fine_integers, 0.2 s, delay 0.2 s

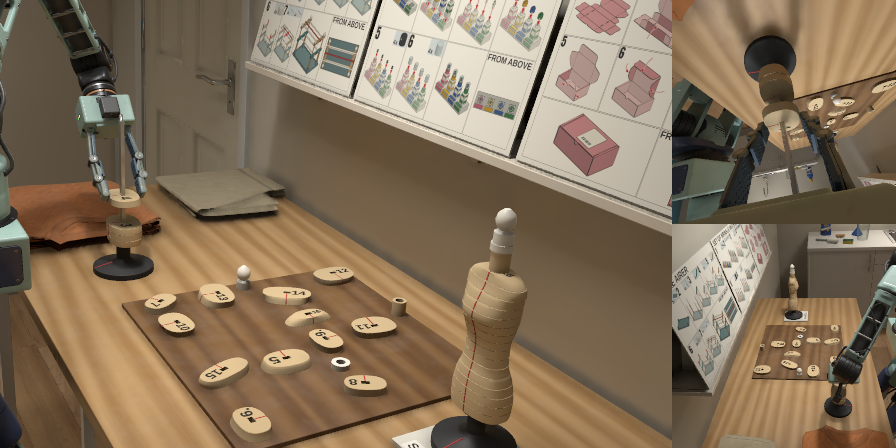R 338 250 161, -1 -70 -72, 100 -2 0, 55. Base. Camera -115 -1189 634, 51 79 -33, 85 -52 7
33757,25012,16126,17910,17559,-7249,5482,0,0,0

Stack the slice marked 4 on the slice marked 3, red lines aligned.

33757,25006,12321,17932,17610,-7162,5013,16,-13,0
